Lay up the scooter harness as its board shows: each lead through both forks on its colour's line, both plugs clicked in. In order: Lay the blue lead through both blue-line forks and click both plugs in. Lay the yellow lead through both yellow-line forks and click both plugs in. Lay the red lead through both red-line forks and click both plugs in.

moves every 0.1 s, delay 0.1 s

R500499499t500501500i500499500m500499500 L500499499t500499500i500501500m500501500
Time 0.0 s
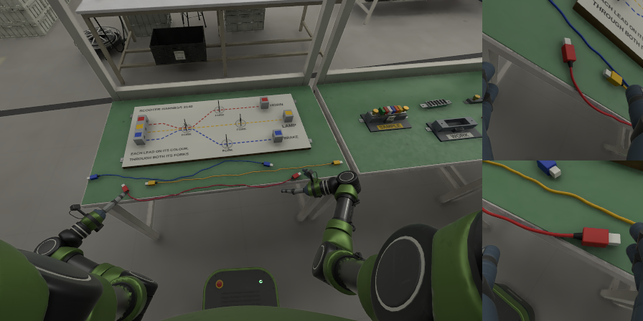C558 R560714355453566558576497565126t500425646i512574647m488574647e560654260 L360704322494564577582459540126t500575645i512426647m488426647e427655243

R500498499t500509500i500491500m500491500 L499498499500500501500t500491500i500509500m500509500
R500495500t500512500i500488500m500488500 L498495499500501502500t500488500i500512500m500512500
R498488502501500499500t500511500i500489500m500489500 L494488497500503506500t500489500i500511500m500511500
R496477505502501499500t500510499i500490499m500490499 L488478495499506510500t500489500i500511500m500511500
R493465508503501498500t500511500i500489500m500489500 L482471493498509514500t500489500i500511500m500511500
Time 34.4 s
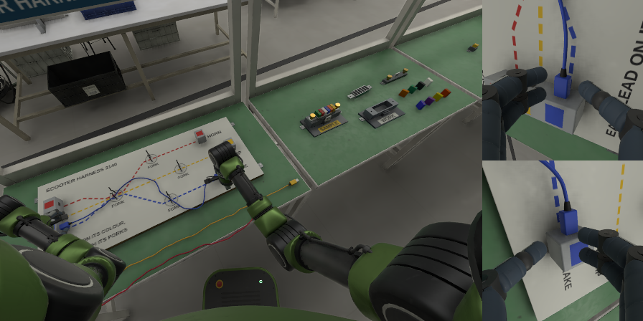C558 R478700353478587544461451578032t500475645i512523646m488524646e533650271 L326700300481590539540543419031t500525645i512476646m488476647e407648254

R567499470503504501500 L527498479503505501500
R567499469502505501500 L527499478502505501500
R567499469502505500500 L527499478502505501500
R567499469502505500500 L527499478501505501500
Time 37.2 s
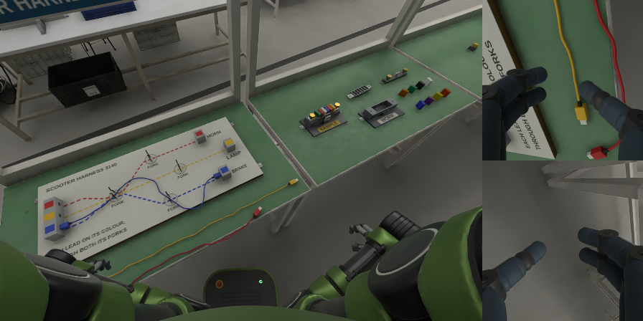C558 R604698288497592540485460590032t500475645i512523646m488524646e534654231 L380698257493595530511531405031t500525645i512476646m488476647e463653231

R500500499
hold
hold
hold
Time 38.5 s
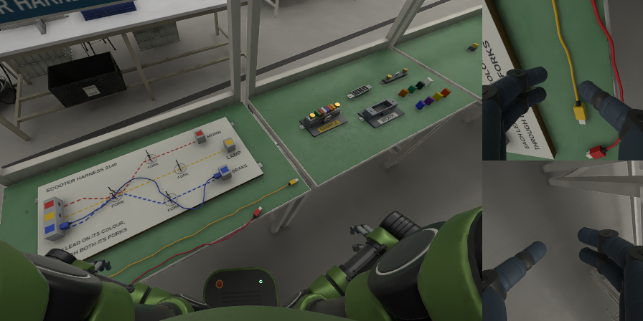C558 R604698287497592539486461591032t500475645i512523646m488524646e534654231 L381698257493595529511530405031t500525645i512476646m488476647e463653231

B503501504
B512503516
B524507533
B536511549
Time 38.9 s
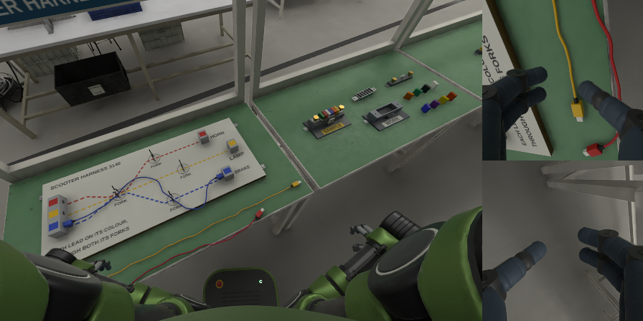C557 R604698288497592540486460591032t500475645i512523646m488524646e533654233 L380698258493595530511530405031t500525645i512476646m488476647e463653232

B544514559
B548515564
B547516564
B542514559
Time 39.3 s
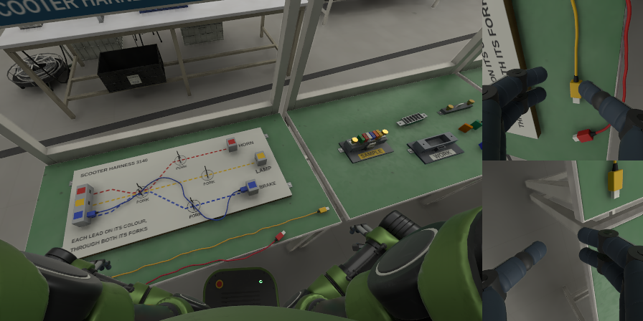C558 R604699287497592539486461591032t500475645i512523646m488524646e535654227 L380698257493595529511530405031t500525645i512476646m488476647e463653228

L499500495 B534511549
B524507534
B512504517
hold
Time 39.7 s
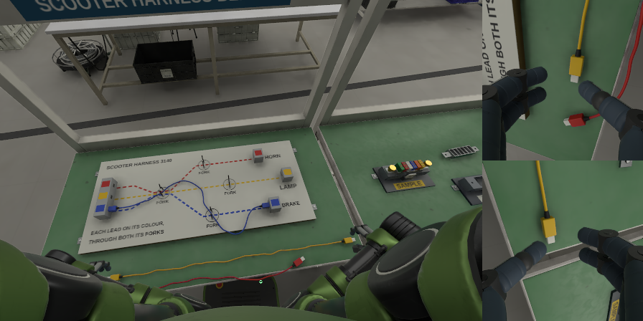C558 R604698286498592539486461591032t500475645i512523646m488524646e535653228 L381699256493595529511530405031t500525645i512476646m488476647e465653228

hold
hold
hold
hold
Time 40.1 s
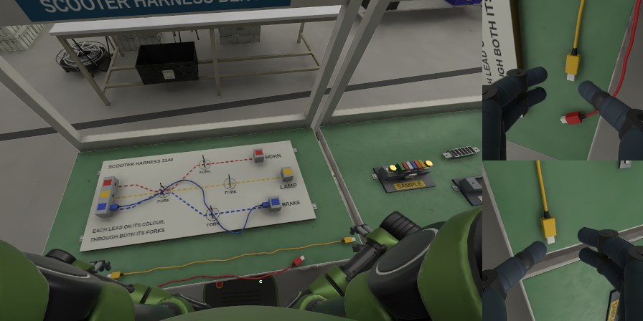C557 R604698288497592540486460591032t500475645i512523646m488524646e533654232 L380698257493595529511530405031t500525645i512476646m488476647e463653232

hold
hold
hold
hold
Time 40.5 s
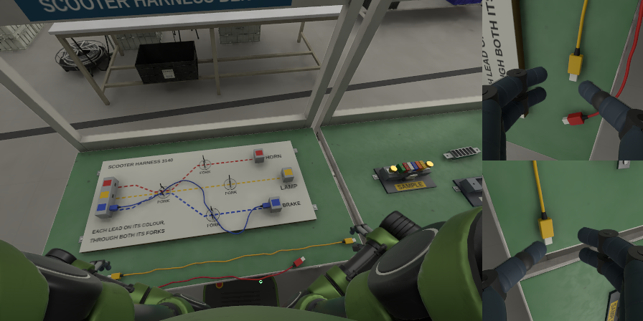C558 R604698287498592539486461591032t500475645i512523646m488524646e534654231 L381699257493595529511530405031t500525645i512476646m488476647e463653230

R501502499499500500500 L501502499
R500506500498500500500 L500506500498500500500
R500516503494500499500 L500516502496500500500
R499525504491500499500 L500525503494500499500
